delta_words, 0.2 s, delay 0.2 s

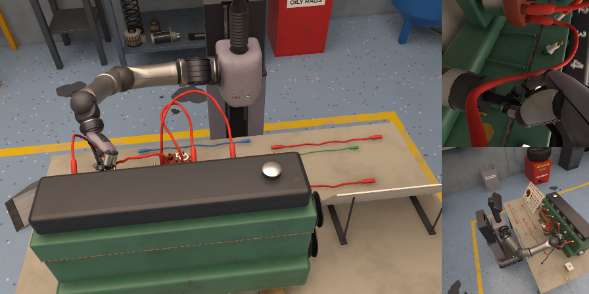R -364 835 712, -27 73 -62, 91 -2 -41, 0, tips 18 35 103, 17 57 107, 5 28 61, -8 28 80. Base. Camera 1102, -3 72 69, 100 4 0

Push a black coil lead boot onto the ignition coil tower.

R left 2 down 17 near 3 tipaway 1 open 1t502514494i500486497m500501503r500498499 B500500500
